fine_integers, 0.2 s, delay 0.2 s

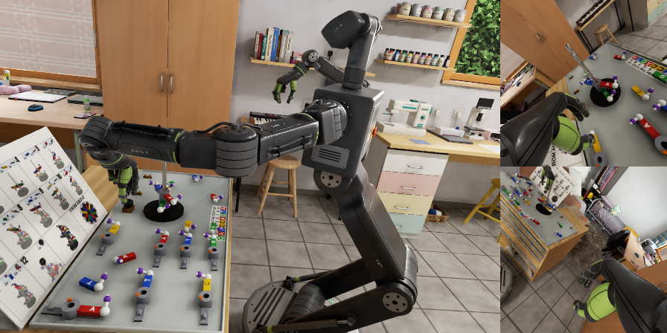R 358 -332 309, 0 0 -100, 71 70 0, 32, tips 15 23 124, 24 70 126, 6 70 125, -10 40 66, -21 39 60. L 446 505 131, -1 -1 -100, -48 88 0, 32, tips 15 -23 125, 24 -70 126, 6 -70 125, -10 -40 66, -22 -39 59. Base. Camera -148 1041 547, 39 -84 -37, -88 -46 11
35761,-33155,30900,-12085,-28992,72,3157,1465,2347,12410,2387,6986,12561,607,7021,12495,-955,4022,6581,-2138,3911,5957,44598,50530,13062,7816,-30306,111,3196,1485,-2316,12470,2376,-7024,12568,642,-7001,12548,-982,-3992,6560,-2169,-3923,5918,0,0,0

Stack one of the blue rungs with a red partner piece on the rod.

35775,-33213,30855,-12079,-28983,64,3191,1458,2342,12413,2393,7072,12573,605,7017,12491,-959,4032,6536,-2108,3925,5924,37046,56907,9116,14711,-27785,29,3196,1490,-2325,12471,2378,-7019,12570,652,-7048,12559,-983,-3993,6519,-2149,-3924,5932,9,17,-3
